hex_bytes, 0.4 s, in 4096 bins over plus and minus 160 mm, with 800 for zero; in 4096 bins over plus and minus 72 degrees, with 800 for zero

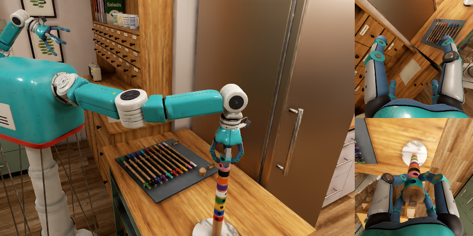R 165 439 657, 1 100 2, -10 2 -99, 29, tips 0 -21 122, 21 0 122, 0 21 122, -21 0 122. L -618 173 1353, 83 55 11, 22 -14 -97, 126, tips 0 73 123, 73 0 123, 0 -73 123, -73 0 123. Base. Camera 1628, 1 41 91, 100 -2 0

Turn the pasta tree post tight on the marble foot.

8047F98007FC802D46E3C800800800800800800800800800800800800800800800800800800000800800800800800800800800800800800800800800800
